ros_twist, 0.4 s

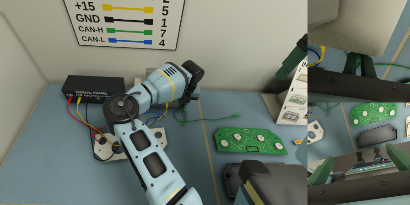R 364 28 439, 0 0 -100, 0 -100 0, 110. L 557 217 51, 0 -1 -100, 1 -100 1, 10. Base. Camera 97 369 662, 61 -3 -79, 2 -100 5

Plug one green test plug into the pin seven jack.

right_twist: {linear: {x: 0.000, y: 0.000, z: 0.000}, angular: {x: 0.00, y: 0.00, z: 0.00}}
right_gripper: {position: 0.110}
left_twist: {linear: {x: 0.011, y: -0.001, z: 0.001}, angular: {x: 0.00, y: 0.00, z: 0.00}}
left_gripper: {position: 0.000}
cmd_vel: {linear: {x: 0.000, y: 0.000}, angular: {z: 0.000}}
